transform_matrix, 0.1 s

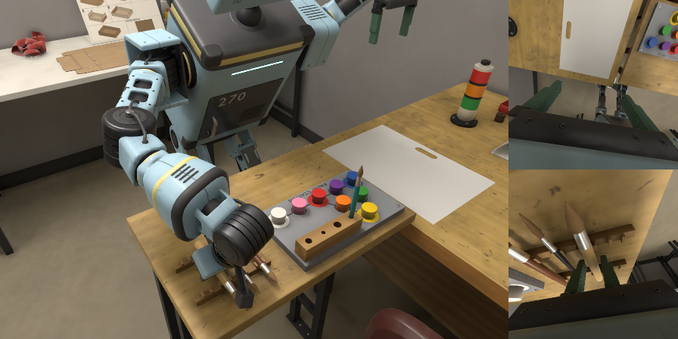R 553 -364 24, -51 -1 -86, 0 -100 2, 27. L 367 285 316, 0 0 -100, 0 -100 0, 110. Base. Camera 990 -563 610, -67 45 -59, 56 83 0
right matrix: 0.859 0.001 -0.512 0.553 -0.007 -1.000 -0.015 -0.364 -0.512 0.016 -0.859 0.024; gripper: 0.027
left matrix: 1.000 0.001 0.001 0.367 0.001 -1.000 -0.001 0.285 0.001 0.001 -1.000 0.316; gripper: 0.110
base: 0.000 0.000 0.000

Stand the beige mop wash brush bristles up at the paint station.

right gripper: 0.000
left matrix: 1.000 0.002 0.001 0.367 0.002 -1.000 -0.001 0.285 0.001 0.001 -1.000 0.316
